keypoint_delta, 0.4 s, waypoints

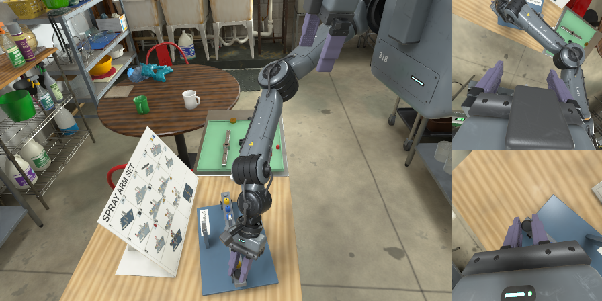R -30 746 402, -27 87 -43, -84 1 54, 24. L 163 233 586, -17 98 11, -13 -13 98, 94. Base. Camera 1687, -5 63 78, 100 8 0

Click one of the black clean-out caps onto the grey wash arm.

R501508502481501512521500487 B500500500
